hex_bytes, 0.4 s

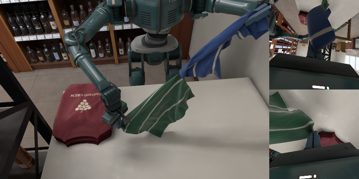R -121 771 495, 2 100 1, -60 2 -80, 3. L 333 333 581, -81 59 -4, 2 -3 -100, 3. Base. Camera 1678, -4 73 68, 100 6 0

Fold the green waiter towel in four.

7F081A81D800800800FFD7EE7F37BD800800800FF0800800800
